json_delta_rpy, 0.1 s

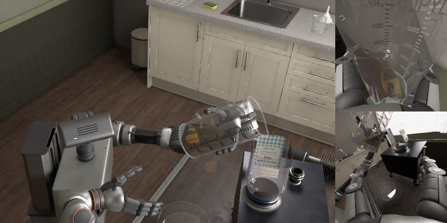R 290 -306 550, 88 44 -15, 41 -89 -21, 126, tips 0 -75 145, 23 74 147, 0 74 147, -23 74 147. L 513 -124 638, -53 -82 22, -44 49 75, 124, tips 0 72 145, 23 -71 146, 0 -70 147, -23 -68 148. Base. Camera 305 -1199 1487, 3 81 -59, 100 -1 5

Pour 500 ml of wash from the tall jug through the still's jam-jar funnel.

{"left": {"position": {"x": -0.3, "y": -0.1, "z": 2.1}, "rotation": {"roll": 0.2, "pitch": 1.4, "yaw": 0.0}, "grip": 0.86}}
